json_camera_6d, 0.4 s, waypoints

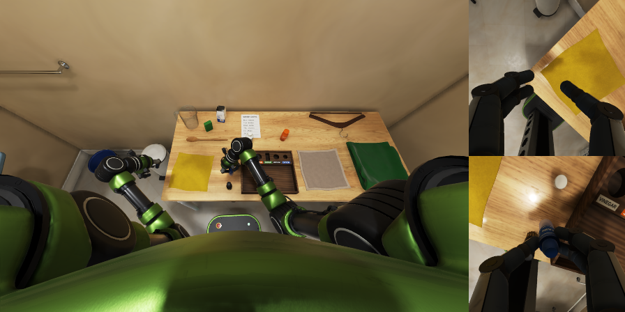R -21 78 887, 4 42 91, 88 -45 17, 17, tips 0 -17 145, 12 18 147, -12 18 146. L -414 70 785, -14 29 95, 76 -58 29, 36, tips 0 27 145, 12 -25 147, -12 -25 147. Base. Camera 970, 0 -44 -90
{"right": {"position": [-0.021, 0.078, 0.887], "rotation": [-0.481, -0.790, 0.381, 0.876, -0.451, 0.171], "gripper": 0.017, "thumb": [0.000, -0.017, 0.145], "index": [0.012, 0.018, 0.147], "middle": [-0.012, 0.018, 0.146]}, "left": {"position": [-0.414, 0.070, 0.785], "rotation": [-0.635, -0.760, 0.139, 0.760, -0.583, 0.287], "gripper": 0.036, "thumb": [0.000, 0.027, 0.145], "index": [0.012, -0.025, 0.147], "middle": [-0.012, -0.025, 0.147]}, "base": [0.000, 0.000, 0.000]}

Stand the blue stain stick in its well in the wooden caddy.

{"right": {"position": [0.131, 0.019, 0.894], "rotation": [-0.236, -0.876, 0.420, 0.970, -0.236, 0.054], "gripper": 0.003, "thumb": [0.000, -0.004, 0.139], "index": [0.012, 0.006, 0.143], "middle": [-0.012, 0.007, 0.142]}, "left": {"position": [-0.414, 0.070, 0.785], "rotation": [-0.635, -0.760, 0.138, 0.760, -0.583, 0.287], "gripper": 0.036, "thumb": [0.000, 0.028, 0.145], "index": [0.012, -0.025, 0.147], "middle": [-0.012, -0.025, 0.147]}, "base": [0.000, 0.000, 0.000]}
